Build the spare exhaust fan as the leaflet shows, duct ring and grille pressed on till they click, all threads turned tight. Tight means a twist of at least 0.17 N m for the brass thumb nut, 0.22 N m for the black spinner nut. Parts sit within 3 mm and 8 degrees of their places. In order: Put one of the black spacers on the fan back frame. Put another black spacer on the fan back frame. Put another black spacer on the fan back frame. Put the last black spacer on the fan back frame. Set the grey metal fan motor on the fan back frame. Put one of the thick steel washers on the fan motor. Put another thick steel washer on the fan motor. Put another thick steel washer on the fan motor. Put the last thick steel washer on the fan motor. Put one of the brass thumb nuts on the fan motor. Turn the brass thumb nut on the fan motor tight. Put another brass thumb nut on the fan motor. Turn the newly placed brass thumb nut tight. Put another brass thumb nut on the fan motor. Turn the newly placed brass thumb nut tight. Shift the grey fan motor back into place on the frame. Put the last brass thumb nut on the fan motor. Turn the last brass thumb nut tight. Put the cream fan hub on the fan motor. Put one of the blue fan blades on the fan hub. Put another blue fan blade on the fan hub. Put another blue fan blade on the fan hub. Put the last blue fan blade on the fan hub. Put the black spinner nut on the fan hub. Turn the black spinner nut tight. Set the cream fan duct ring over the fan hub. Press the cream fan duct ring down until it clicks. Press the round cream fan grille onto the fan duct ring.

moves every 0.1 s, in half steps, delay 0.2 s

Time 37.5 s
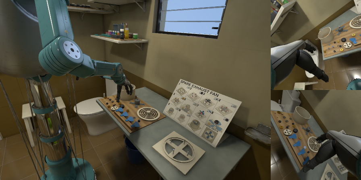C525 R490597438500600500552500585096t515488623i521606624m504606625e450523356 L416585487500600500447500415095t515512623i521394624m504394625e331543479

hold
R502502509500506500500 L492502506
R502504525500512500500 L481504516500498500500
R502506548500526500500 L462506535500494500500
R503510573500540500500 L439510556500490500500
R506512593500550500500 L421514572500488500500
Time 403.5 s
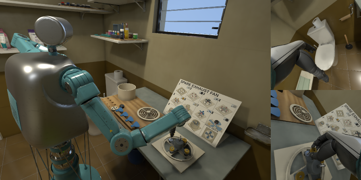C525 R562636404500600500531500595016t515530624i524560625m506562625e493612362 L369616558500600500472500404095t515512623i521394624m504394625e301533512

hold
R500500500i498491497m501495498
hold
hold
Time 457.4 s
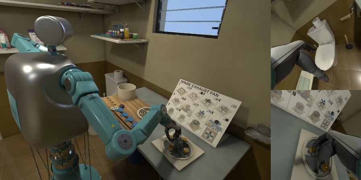C525 R562645406500600500600500503012t512534623i524564625m506558623e494600346 L369616558500600500472500404095t515512623i521394624m504394625e301533512

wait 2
Rt506512496i499490497
Rt500499500i501500500
Ri500501500m500501500
Rt501498500i500501500m500502500
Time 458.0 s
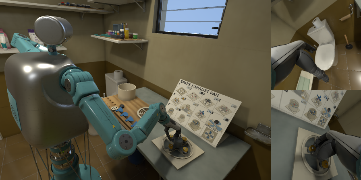C525 R562645406500600500600500496010t515536623i522565625m506555622e494601347 L369616558500600500472500404095t515512623i521394624m504394625e301533512

Ri500502500m500503500
Rt501498500i500503500m500504500
Rt502490501i500508500m500514502
Rt502487501i500506500m500518503
Ri501502500m500517503
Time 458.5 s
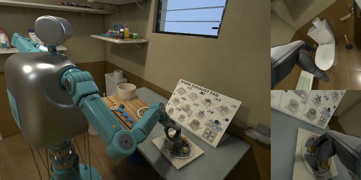C525 R562645406500600500600500495015t514532623i523568626m506556621e494601348 L369616558500600500472500404095t515512623i521394624m504394625e301533512

Rt500496501m500506502
hold
Ri500499500m500498501
hold
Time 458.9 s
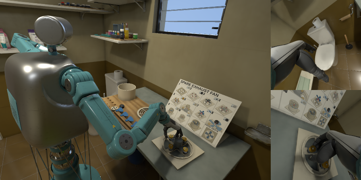C525 R562645406500600500600500495038t515521624i524573626m506574625e494601348 L369616558500600500472500404095t515512623i521394624m504394625e301533512

Rm500498500
R501492498
R501476498
R500452500m500499500
R500426500
R498412501
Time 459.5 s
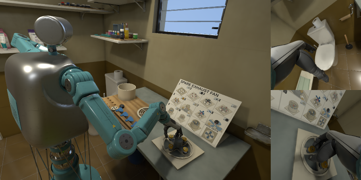C525 R562643406500600500600500495036t515521625i524572626m506572626e495600347 L369616558500600500472500404095t515512623i521394624m504394625e301533512

R497408503
R496406507499498502500
R493406511499496502500m500501500
R488408515500492500500t500495500i500505500m500506500
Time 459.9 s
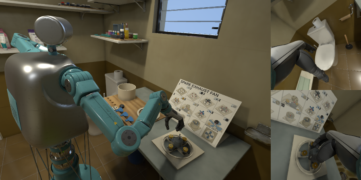C525 R562626407500600500600500495036t515521625i524572626m506572626e499595347 L369616558500600500472500404095t515512623i521394624m504394625e301533512

R484410523500490500500t500490500i500510500m500511500
R473412538500484500500t500488500i500512500m500512500e536448514
R457418561500474500500e540430515
R439440581500466500500e536438520
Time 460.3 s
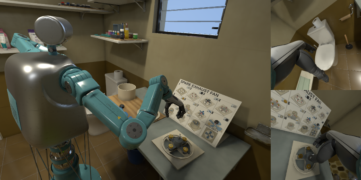C525 R559607410500600500600500500045t515517625i524577626m506577626e505587349 L369616558500600500472500404095t515512623i521394624m504394625e301533512

R426470592499462502500e530478541
R416490598501458502500e525506554
R412498599501454502500e523516562
R408498596502454501500e521508561
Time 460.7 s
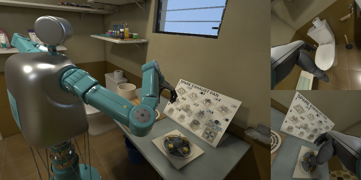C525 R547594425501600499598500522061t515509625i524585626m506585626e513577354 L369616558500600500472500404095t515512623i521394624m504394625e301533512

R405500593502454501500e519504567
R402500590502456501500e518504571
R400500587501454502500e517498575
R401500585501454502500e511500582
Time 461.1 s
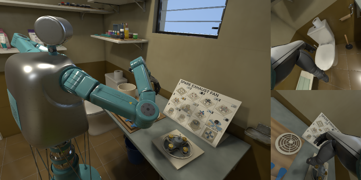C525 R528593445501600500585500552062t515508625i524585626m506585626e517579368 L369616558500600500472500404095t515512623i521394624m504394625e301533512

R399502583501456502500e506500586
R396502580502456501500e501498589
R393502577502456501500e496500592
R392508572499456502500
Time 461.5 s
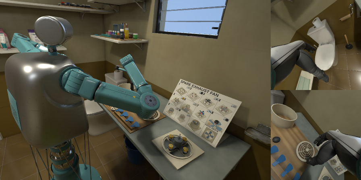C525 R507594462500600500564500577062t515508625i524585626m506585626e520579385 L369616558500600500472500404095t515512623i521394624m504394625e301533512

R391516566499456502500
R403532555502462501500
R423558541502470501500
R447572527502480501500
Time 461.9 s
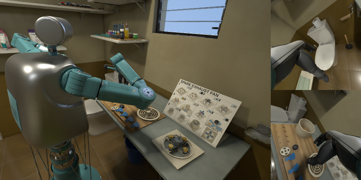C525 R484595478500600499536501593062t515508625i524585626m506585626e517580405 L369617558500600500472500404095t515512623i521394624m504394625e301533512

R469574516501488502500
R481570509499492502500
R486568507500494500500
R490568506
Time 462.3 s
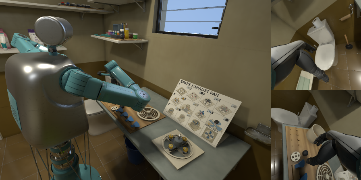C525 R472609484500600500521500598062t515508625i524585626m506585626e512589410 L369616558500600500472500404095t515512623i521394624m504394625e301533512

R495570503
R496570501500498500500
R498570501
R499562502
